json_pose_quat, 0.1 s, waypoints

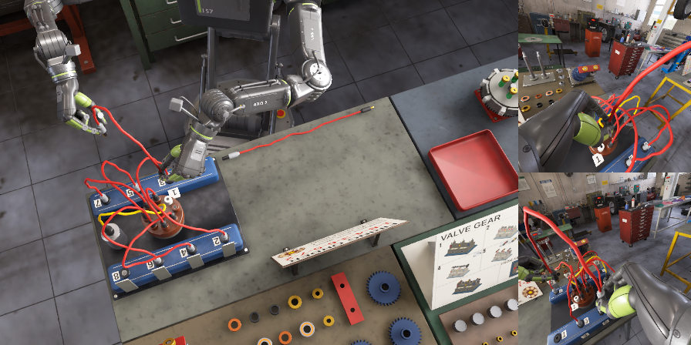R 567 -239 326, 19 68 -70, 96 -26 0, 4, tips 15 33 124, 15 60 127, 7 45 63, -11 43 56, -22 42 51. L 661 -54 304, 17 -70 -70, -97 -24 1, 2, tips 15 -34 124, 16 -57 125, 7 -45 62, -10 -43 56, -22 -41 51. Base. Camera 1118 252 1458, -39 -6 -92, -14 99 0
{"right": {"position": [0.567, -0.239, 0.326], "rotation": [0.232, -0.734, -0.560, -0.307], "gripper": 0.004, "thumb": [0.015, 0.033, 0.124], "index": [0.015, 0.060, 0.127], "middle": [0.007, 0.045, 0.063], "ring": [-0.011, 0.043, 0.056], "little": [-0.022, 0.042, 0.051]}, "left": {"position": [0.661, -0.054, 0.304], "rotation": [0.243, 0.727, -0.566, 0.303], "gripper": 0.002, "thumb": [0.015, -0.034, 0.124], "index": [0.016, -0.057, 0.125], "middle": [0.007, -0.045, 0.062], "ring": [-0.010, -0.043, 0.056], "little": [-0.022, -0.041, 0.051]}, "base": [0.000, 0.000, 0.000]}

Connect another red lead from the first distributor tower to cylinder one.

{"right": {"position": [0.569, -0.239, 0.278], "rotation": [0.233, -0.726, -0.570, -0.304], "gripper": 0.000, "thumb": [0.017, 0.045, 0.121], "index": [0.017, 0.046, 0.122], "ring": [-0.011, 0.044, 0.056], "little": [-0.021, 0.041, 0.051]}, "left": {"position": [0.663, -0.053, 0.248], "rotation": [0.247, 0.721, -0.573, 0.301], "gripper": 0.000, "thumb": [0.017, -0.051, 0.118], "index": [0.019, -0.040, 0.118], "middle": [0.006, -0.045, 0.063], "ring": [-0.011, -0.042, 0.056], "little": [-0.021, -0.041, 0.051]}, "base": [0.000, 0.000, -0.001]}
